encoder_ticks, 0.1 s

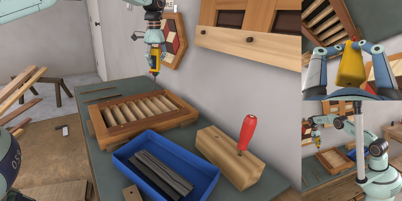R joints -21 59 39 -5 77 -10, 635 239 983, 0 -4 -100, 85 53 -3, 33, tips 0 -26 145, 20 -4 140, -3 26 139. Torso joints 303. Base. Camera 268 -468 1207, 39 79 -47, 90 -44 0
1805,2718,2497,1997,2929,1936,33,0,-26,145,20,-4,140,-3,26,139,303,0,0,2048

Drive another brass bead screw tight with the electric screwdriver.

1806,2703,2525,1996,2906,1850,17,0,-2,133,-7,0,129,-1,-9,130,303,0,0,2048
